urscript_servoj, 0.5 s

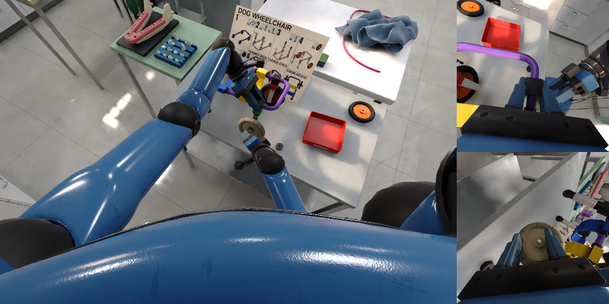R joints -16 -21 119 -5 -48 67, 465 -122 95, 75 15 -64, 46 58 67, 48. L joints -24 54 34 45 -102 87, 549 -162 198, -49 -54 -69, -82 56 14, 30. Torso joints 778. Base. Camera 91 -6 821, 41 -4 -91, -9 -100 0
servoj([-0.2727, -0.3639, 2.0779, -0.0796, -0.8459, 1.1713]) # right
rq_move(126) # right
servoj([-0.4199, 0.9425, 0.5977, 0.7806, -1.7744, 1.5233]) # left
rq_move(174) # left
set_torso([0.778])
set_base([0.000, 0.000, 0.0000])

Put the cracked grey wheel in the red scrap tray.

servoj([-0.2329, -0.3260, 2.0117, -0.0432, -0.7359, 1.2289]) # right
rq_move(234) # right
servoj([-0.4210, 0.9343, 0.6213, 0.7764, -1.7813, 1.5333]) # left
rq_move(255) # left
set_base([0.000, 0.000, -0.0001])
